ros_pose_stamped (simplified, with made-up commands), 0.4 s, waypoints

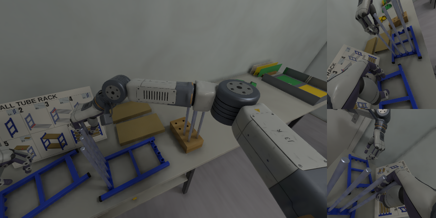R 441 274 249, 2 22 -97, -14 97 22, 3, tips 14 37 125, 24 53 126, 6 58 126, -10 43 56, -22 42 51. L 309 455 205, 0 0 -100, -83 56 0, 30, tips 16 -24 124, 24 -70 126, 6 -70 125, -10 -40 66, -21 -39 60. Base. Camera 134 0 631, 75 0 -66, 0 -100 0
right_pose: {position: {x: 0.4408, y: 0.2743, z: 0.2494}, orientation: {x: -0.071, y: 0.991, z: 0.111, w: 0.017}}
right_gripper: {position: 0.0030}
right_thumb: {thumb_x: 0.0143, thumb_y: 0.0375, thumb_z: 0.1246}
right_index: {index_x: 0.0240, index_y: 0.0533, index_z: 0.1255}
right_middle: {middle_x: 0.0063, middle_y: 0.0577, middle_z: 0.1260}
right_ring: {ring_x: -0.0104, ring_y: 0.0425, ring_z: 0.0563}
right_little: {little_x: -0.0219, little_y: 0.0415, little_z: 0.0514}
left_pose: {position: {x: 0.3088, y: 0.4550, z: 0.2054}, orientation: {x: 0.470, y: -0.882, z: -0.001, w: 0.001}}
left_gripper: {position: 0.0303}
left_thumb: {thumb_x: 0.0156, thumb_y: -0.0244, thumb_z: 0.1241}
left_index: {index_x: 0.0236, index_y: -0.0696, index_z: 0.1256}
left_middle: {middle_x: 0.0062, middle_y: -0.0697, middle_z: 0.1250}
left_ring: {ring_x: -0.0100, ring_y: -0.0402, ring_z: 0.0659}
left_little: {little_x: -0.0214, little_y: -0.0393, little_z: 0.0597}
base: {forward: 0.0000, left: 0.0000, turn_left: 0.000}

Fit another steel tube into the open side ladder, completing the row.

right_pose: {position: {x: 0.4408, y: 0.2735, z: 0.2253}, orientation: {x: -0.071, y: 0.991, z: 0.111, w: 0.017}}
right_gripper: {position: 0.0000}
right_thumb: {thumb_x: 0.0134, thumb_y: 0.0455, thumb_z: 0.1222}
right_index: {index_x: 0.0235, index_y: 0.0515, index_z: 0.1250}
right_middle: {middle_x: 0.0060, middle_y: 0.0514, middle_z: 0.1229}
right_ring: {ring_x: -0.0106, ring_y: 0.0427, ring_z: 0.0562}
right_little: {little_x: -0.0215, little_y: 0.0416, little_z: 0.0513}
left_thumb: {thumb_x: 0.0155, thumb_y: -0.0245, thumb_z: 0.1241}
left_middle: {middle_x: 0.0062, middle_y: -0.0702, middle_z: 0.1249}
left_little: {little_x: -0.0212, little_y: -0.0393, little_z: 0.0598}
base: {forward: -0.0001, left: 0.0000, turn_left: 0.000}
